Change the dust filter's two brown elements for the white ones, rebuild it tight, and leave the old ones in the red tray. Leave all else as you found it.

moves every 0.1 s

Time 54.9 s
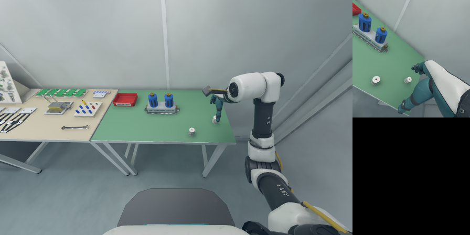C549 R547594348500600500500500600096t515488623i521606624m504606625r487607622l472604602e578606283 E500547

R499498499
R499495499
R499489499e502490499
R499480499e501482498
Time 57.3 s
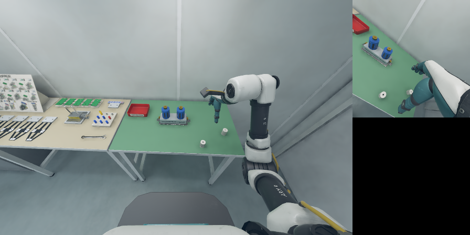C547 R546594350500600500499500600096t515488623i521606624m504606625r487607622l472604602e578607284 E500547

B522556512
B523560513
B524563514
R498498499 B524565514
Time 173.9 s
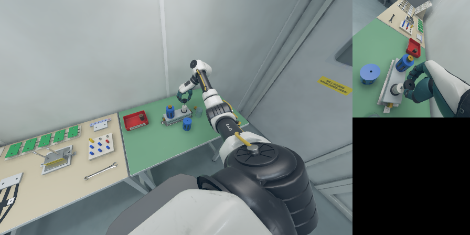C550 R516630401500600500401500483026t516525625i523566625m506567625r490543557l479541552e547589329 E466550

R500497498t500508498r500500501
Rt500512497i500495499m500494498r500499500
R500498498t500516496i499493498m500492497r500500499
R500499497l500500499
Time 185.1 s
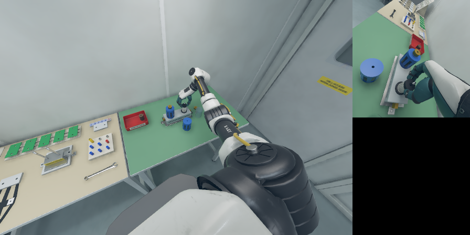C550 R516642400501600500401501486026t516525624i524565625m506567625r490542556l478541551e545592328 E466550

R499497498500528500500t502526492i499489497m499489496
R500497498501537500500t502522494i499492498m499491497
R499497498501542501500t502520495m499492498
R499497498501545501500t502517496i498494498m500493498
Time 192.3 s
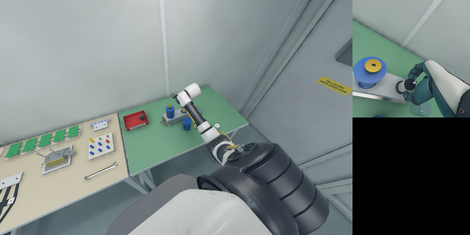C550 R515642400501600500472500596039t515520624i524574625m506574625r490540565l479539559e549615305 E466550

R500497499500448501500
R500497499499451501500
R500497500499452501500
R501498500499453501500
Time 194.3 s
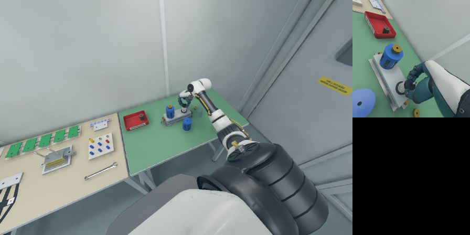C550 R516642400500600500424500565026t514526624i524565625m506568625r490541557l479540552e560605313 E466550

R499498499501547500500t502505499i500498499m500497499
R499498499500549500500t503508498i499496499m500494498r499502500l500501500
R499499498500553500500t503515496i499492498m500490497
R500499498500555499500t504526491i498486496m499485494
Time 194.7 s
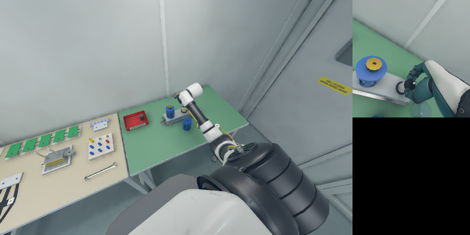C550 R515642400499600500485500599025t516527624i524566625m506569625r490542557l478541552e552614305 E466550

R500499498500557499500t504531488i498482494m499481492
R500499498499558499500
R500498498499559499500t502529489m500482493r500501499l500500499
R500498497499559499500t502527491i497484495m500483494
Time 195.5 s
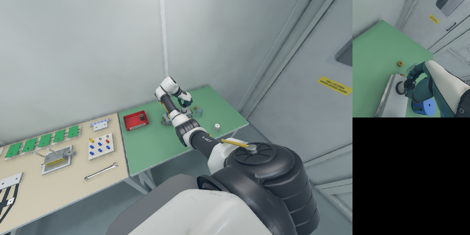C550 R516642401500600501599500516025t517527624i524566625m506568625r490543556l478541551e515602317 E466550

R499498495498528500500t500504499i500498499m500497499
Rt500501500i501500500m501500500
R499499495499490500500t500498500i500502500m500502500
R499499496499471500500t500496500i500504500m500504500
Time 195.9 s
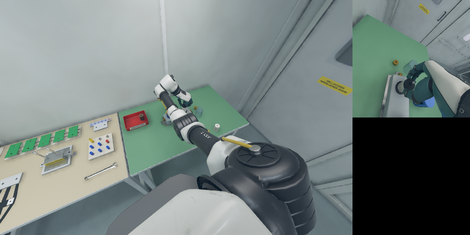C550 R516642400500600501599500511029t518525624i525568626m506570626r490543556l478541551e512597320 E466550

R499499496499459500500t498493500i499506500m500506500r500499502l501499502
R499499497499451500500i499506500m500506500r500498506l501498505
R500499498500446500500t498497500i498504500m500501500r500499504l500499504
R500498499500444500500i499501500r500497504l500499502
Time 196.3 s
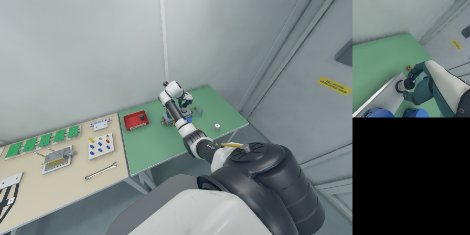C550 R516642400500600500568500573041t516519624i523575626m506575626r490542561l478540555e523612310 E466550

R500498499500443500500i500499500r500498504l500500502
R500498498501442500500r500499505
R500498498501442500500
R500498498500444501500i500499500l501500502
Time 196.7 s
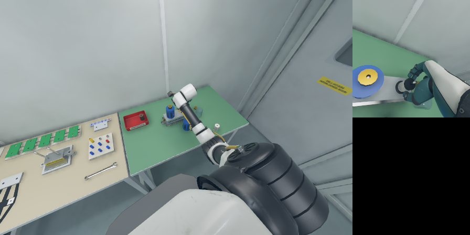C550 R516642400501600500492500600040t515519624i524574626m506574625r490540566l478540557e544616304 E466550

R500498499499445501500
R500498499499447501500
R500498499500450501500l500500501
R500497499500453501500
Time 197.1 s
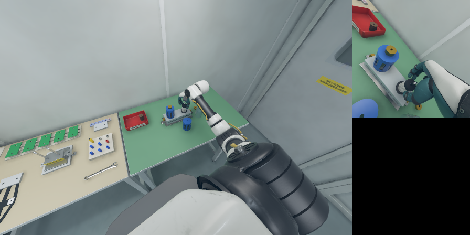C550 R515642400501600501426500568039t515519624i524573626m506574625r490540566l479540559e559608310 E466550

R501497499499453501500
R501497500499453501500t500505500i500494500m500495500
R500498500499456501500
R499498500499460501500t500505500i500494500m500495500
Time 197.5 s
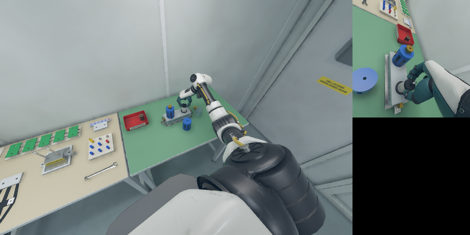C550 R516642400500600500400500510030t516523624i524568626m506570625r490540566l478540559e554599321 E466550

R499497499499465500500t499504500m500496500
R499496498500479500500t500505499i500497499m500497499
R499497497500497500500t501523493i499489497m499490496r500500497l501500499
R500498498500518500500t503538484i498482493m499483492l501500497
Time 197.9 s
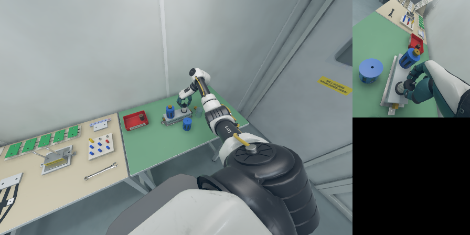C550 R516642400500600500401500489025t516525624i524565625m506566625r490540565l479540558e546592327 E466550

R500497498500532500500t503537485r500500497
R500497498500540500500t503533487i497484495m500484494r500500497l501500498
R499497498500544500500t503527490i497487496m500486495r500500497l500500498
R499497498501547500500t503523493i498489497m500489496r500500497l500500498
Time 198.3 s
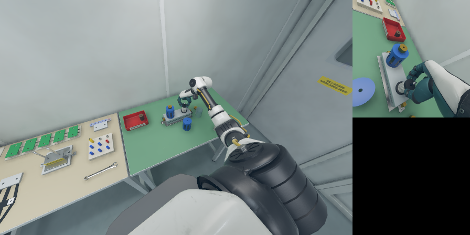C550 R516642400500600500411500546024t515526624i524564625m507567625r490540561l479540555e558602317 E466550

R499497498501547500500t502518495i498491498m499491497r500500497l500500498
R499497498500548500500t502512497i499494498m500494498r500501497l500501498
R499498498500550500500t502508499i499495499m500495499l500501498
R499498498500552499500t503506499i499496499m500496499r500501498l500501498
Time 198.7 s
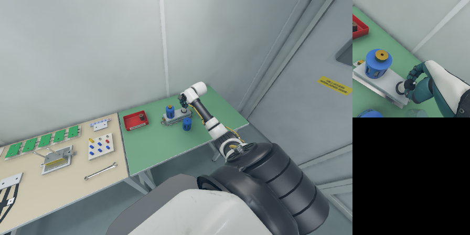C550 R515642400499600500461500592026t515526624i524565625m506568626r490541558l478541553e557611307 E466550

R499498498500555499500m500494498r500501499l500501499
R500498498500557499500t502505499i499496499m500495498
R500498498500558499500t501506499i499495499m500493498r499502500
R500498498499559498500t501509498i499493498m499491497r499502499
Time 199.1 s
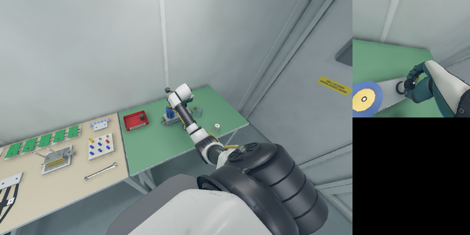C550 R516642400498600500540500592026t516527624i524566626m507569626r490542557l478541552e537616304 E466550

R500499497499558498500t501511497i499491497m499490496l500500499
R500498497499558499500t500510498
R500498497500556499500m500491497
R499498496499549499500t500513496i498490497m500489496
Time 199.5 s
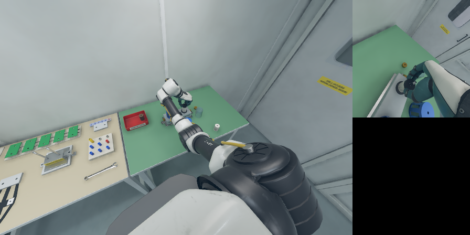C550 R516642401499600501594501535025t517527624i524565625m506568625r490543556l478541551e519607313 E466550

R499498496499543499500t500515496
R499498496499533499500t500508498i499495499m500494498
R499497495499517499500t500501500i500499500m500499500
R498497495499497499500t500498500i500502500m500502500
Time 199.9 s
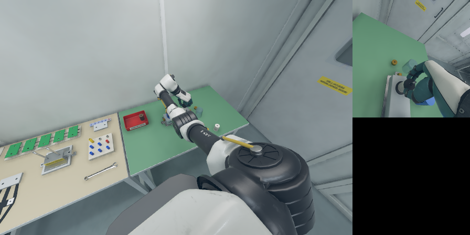C550 R516642401500600501600500500027t517526624i525567626m507569626r490543556l478541551e511594322 E466550

R498498496499477500500t500496500i500504500m499504500
R499498496499464500500t499494500i499506499m499505499r500499502l500500501
R500498497500455500500t498495500i499505499m500505499r500498503l501499504
R500499498500449500500i499504500m500501500r500499503l500499503
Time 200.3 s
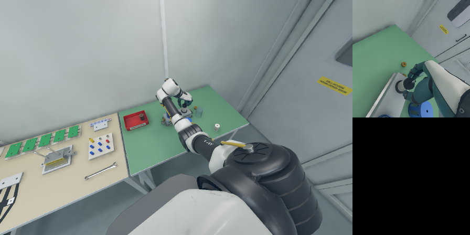C550 R516642401499600500586501551039t516521624i524574625m506575625r490542559l478541553e518607314 E466550

R500499498500443499500i500501500r500499506l501498505
R501498498500441499500l500500503
R500498498500440500500i500499500r500499505l500501503
R500498499500441501500r500500502l500500502
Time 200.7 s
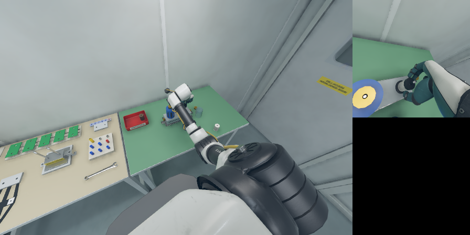C550 R516642400501600499519500598039t516520624i524574625m506574625r490540565l478540557e536616305 E466550

R500498499500442501500r500500502
R500498498500443501500
R500498498500445501500l501500501
R500498499500448501500l501500501
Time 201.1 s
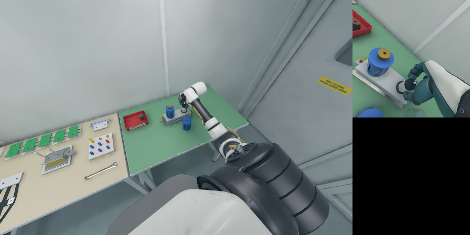C550 R515642400501600500442501582039t515520624i524574625m506574625r490541566l478540559e557611307 E466550

R500497500500452501500
R500498500499453501500
R501498500499454501500l500499500
R500497500499456501500t499505500i500496500m501495500
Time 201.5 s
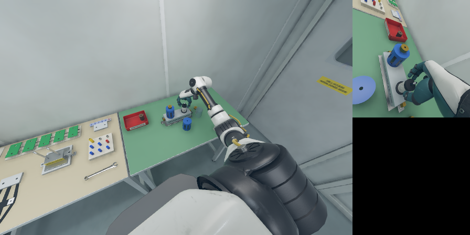C550 R516642400501600500404501528038t515520624i524574625m506573625r490541566l478539559e558602317 E466550

R500497499500461501500
R499498498500467500500i500496500m500495500
R500498499500469500500t500499500i500496500m500495500
R499497498500477500500i500496500
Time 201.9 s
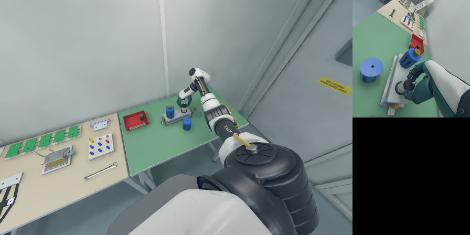C550 R516642401499600500402499480031t516522625i524568625m506567626r490541566l478539559e545592328 E466550

R499497497500488500500i500496500m500500499
Rt501515497i499496499m500496498r500500499
R501497498500500499500t502531490i498490496m499489495r500500497l501501498
Rt503535488i498487496m499486495
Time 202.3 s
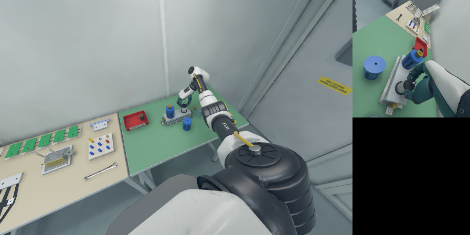C550 R516642400500600500403500475026t515525624i523566625m506567625r490541564l479539558e542588331 E466550

Rt504537485i498484494m499483493r500500497l501501497
R499497498500502500500t504537485i498483494m500482493r500500497
R499497498500508500500t504539483i498481493m500480492l501500498
R499497498500515500500t505543481i498479493m499479491r500500497l500500498
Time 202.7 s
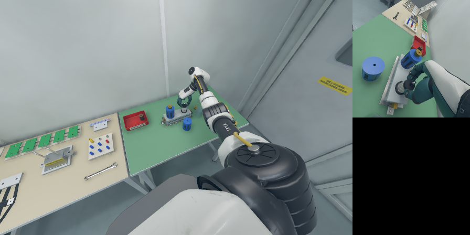C550 R516642400500600500402500482025t515525624i524565624m507566625r490541561l479540555e543590330 E466550

R499497497501525500500t505544479m498478490l500500498
R499498498501532500500t505539483i497483494m499480491r500501497l500500498
R499498498500535500500t504533487i496488495m500484493r500501497l500501498
R499497499500536500500t504525492i497492497m500488495l500501498
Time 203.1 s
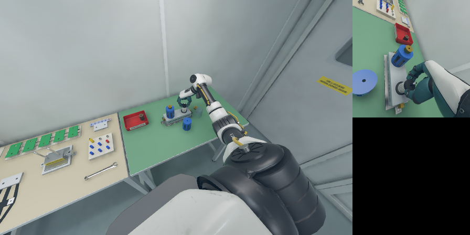C550 R516642400501600500404501527024t513526624i524563624m507567625r490541558l478541553e555600320 E466550

R499497499500537500500t504517496i498496499m499491497r500501497l500501498
R499497499500537500500t505513497i499497499m500493498l500501498
R500498499500537500500t506514497m500491497
R500498499501534500500t506515497i499496499m499489497r500502499
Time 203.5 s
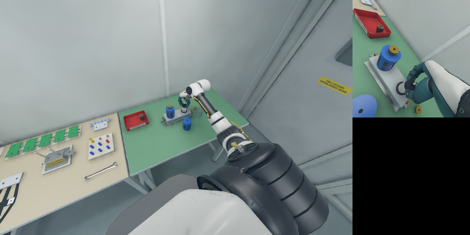C550 R515642400500600500429500571025t513526624i524564624m507568626r490542556l478542550e561607311 E466550

R501498499501526500500t507521494i498493498m498485495
R501499500500518500500t508529489i498489496m498481491r500501500
R500498499500499500500t509528490
Rm499480492
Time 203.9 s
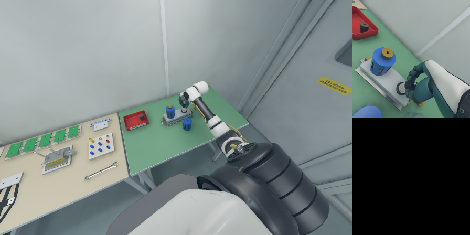C550 R515642400500600500439499580024t513527624i524563624m507568626r490543555l478542550e560610308 E466550

Rt510528490
Rt508528490i498490497
hold
Rt507525491i498491497m498482493
R501498500500499500500t503512497i499496498m499492497
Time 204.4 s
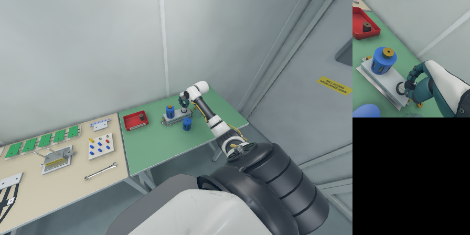C550 R515642400500600500438500579024t514527624i524563624m507568626r490543555l478542550e560609308 E466550

R502498501500498499500t500499500i500501500m500501500
R502498501500498499500t500498500i500502500m500503500
Rt500496500i500504500m500504500
Rt500493499i500508500m500506499r500499502l500500502
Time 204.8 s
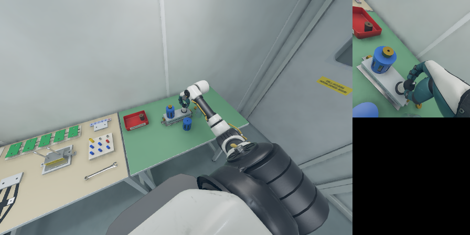C550 R516642401500600500436500577032t514523624i524568625m507572626r490543556l478542550e560609310 E466550

Rt500494500i500509501m499504500r500498506l500499503
Rt501497501i500508501m499501500r500498504l501498506
Rt501500501i500502501r500497504l501499503
Ri500499500r500498504l501498503
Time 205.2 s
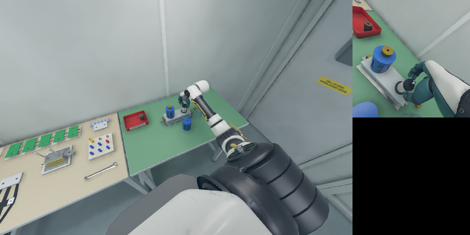C550 R516642401500600500437500577041t515519625i524576626m507574626r490540561l479540555e560609309 E466550

R499500499l501499503
R499500499
Rr500500502l500500502
hold
Rr500501501l500500501
Rr500501501l500500501
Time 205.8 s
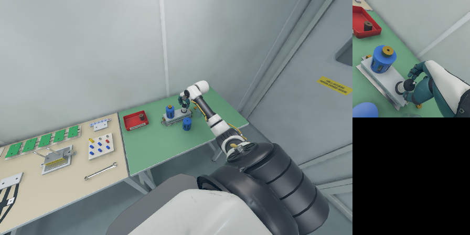C550 R516642401500600500437500577040t515519625i524574625m507574626r490540565l479539559e559609309 E466550

R499495499t500493500i500508500m500508500
R499485499500501500500t500489500i500511500m500511500
R500474499
R502468498500502500500
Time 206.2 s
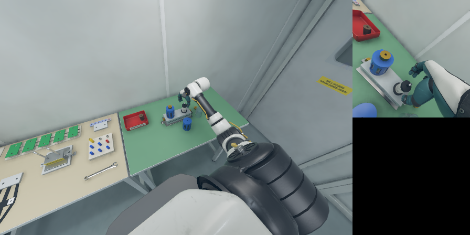C550 R516636401500600500437500578060t515509625i524585625m507584626r490540566l479539560e560607310 E466550

R507470498500504500500
R518481498500504500500
R529496498500504500500
R540510498500505500500
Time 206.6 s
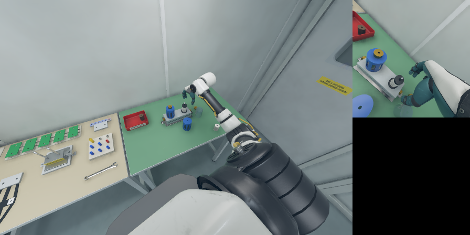C550 R525630401500600500442500582062t515508625i524585625m507585626r490540566l479539560e570602311 E466550

R545519497500506500500
R544524497500506500500
R536524498500506500500
R524520498500505500500
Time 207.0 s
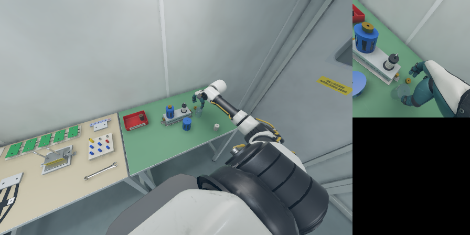C550 R541641400500600500450500586062t515508625i524585625m507585626r490540566l479539560e584595306 E466550

R513514498
R505506499
hold
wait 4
R499498500
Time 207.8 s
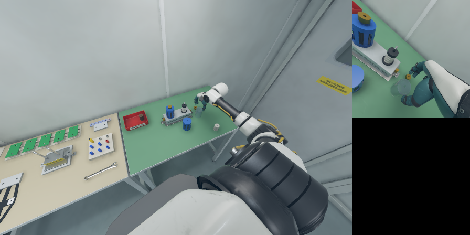C550 R544644400500600500451500587062t515508625i524585625m507585626r490540566l479539560e586595304 E466550

hold
hold
hold
R499511499
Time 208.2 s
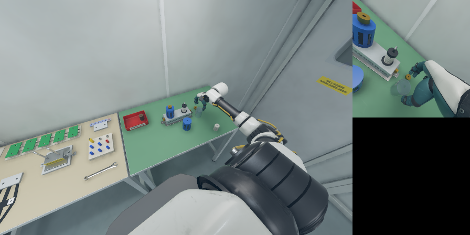C550 R544644400500600500451500587062t515508625i524585625m507585626r490540566l479539560e586595305 E466550

R499522499t500506500i500494500m500494500
R499524499t500512500i500488500m500488500
R499517499i500488500m500488500
R499509499t500502499i500499500m500498499
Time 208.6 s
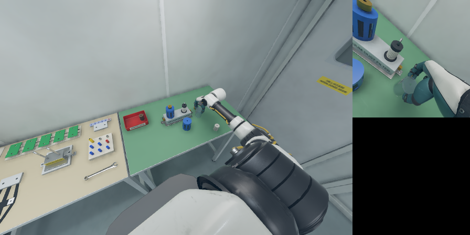C550 R544653400500600500451500587046t515514625i524576626m506576626r490540566l479539560e581600303 E466550

Rt501508499i499500500m500498499r500500498l500500499
Rt502515498i499497499m500495498r500500497l501500497
Rt502517498i499493499m500493498
Rt501518497i499491499m500490498r500500497l501501497
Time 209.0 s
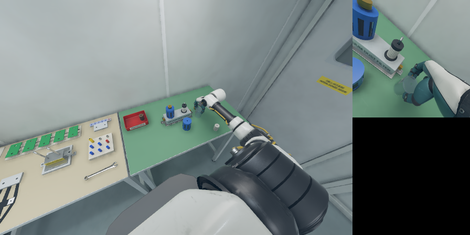C550 R544653400500600500451500587045t515516624i524577625m507577625r491540563l479539557e581601303 E466550

R499492499r500500497l501500497
R499480499l500500498
R495463500r499500497l500500498
R490450500
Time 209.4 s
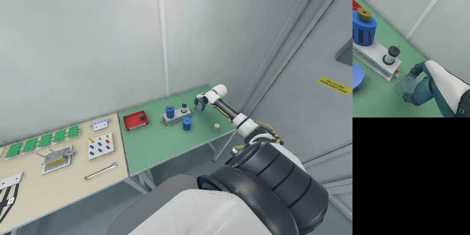C550 R543643400500600500451500587045t515516624i524576626m507577625r490540559l479539554e584597304 E466550

R482442500r500501497l500501498
R474442499
R466446500500501500500
R460453501r499501499l500501499
